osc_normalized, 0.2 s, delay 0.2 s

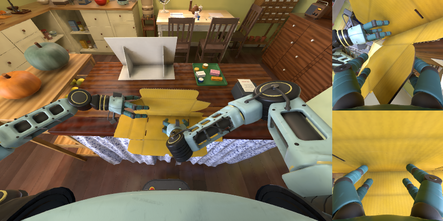R 403 -49 928, 75 -3 -66, 5 100 2, 80, tips 17 -49 131, 19 47 131, -19 43 131, -19 -43 132. L 426 99 1042, 16 -91 -38, 85 32 -41, 77, tips 19 45 132, 19 -48 131, -19 -48 131, -19 48 131. Base. Head -1 54. Camera 123 1 1426, 59 -1 -80, -1 -100 0

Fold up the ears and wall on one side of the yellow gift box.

[0.030, 0.002, -0.018, -0.001, 0.274, 0.001, -0.17, 0.000, 0.000, 0.000, 0.000, 0.008, -0.001, 0.000, 0.000, 0.000, 0.000, -0.008, 0.000, 0.163, -0.011, -0.030, 0.001, 0.187, 0.070, -0.40, -0.006, 0.006, 0.000, 0.000, 0.000, 0.000, 0.000, 0.000, 0.000, 0.000, 0.000, 0.000, 0.000, 0.000, 0.000, 0.000, 0.000]
